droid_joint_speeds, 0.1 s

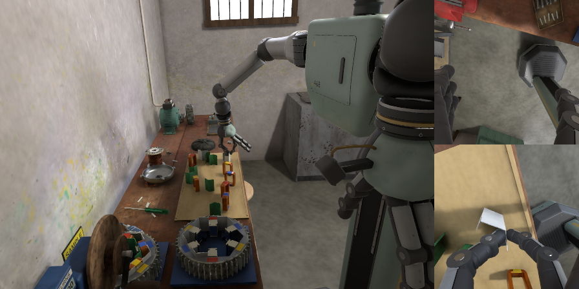R joints 84 90 -122 89 -58 3 -68, 280 -612 68, -11 4 -99, -91 39 12, 0, tips 0 -9 145, 23 102 129, 0 6 147, -23 102 129. L joints 17 136 -21 135 -57 31 -141, 303 449 401, 0 0 -100, 0 -100 0, 126, tips 0 76 145, 23 -74 147, 0 -74 147, -23 -74 147. Torso joints 817. Base. Camera 529 684 649, -13 -92 -38, -99 16 -4

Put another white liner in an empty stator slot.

[0.00, 0.00, 0.00, 0.00, 0.00, 0.00, 0.00, 1.00, 0.000, 0.029, -0.022, 0.000, 0.000, 0.000, 0.000, -0.028, -0.026, 0.000, 0.000, 0.000, 0.00, 0.00, 0.00, 0.00, 0.00, 0.00, 0.00, 0.00, 0.000, 0.000, 0.000, 0.000, 0.000, 0.000, 0.000, 0.000, 0.000, 0.000, 0.000, 0.000, 0.000, 0.000, 0.000, 0.00]
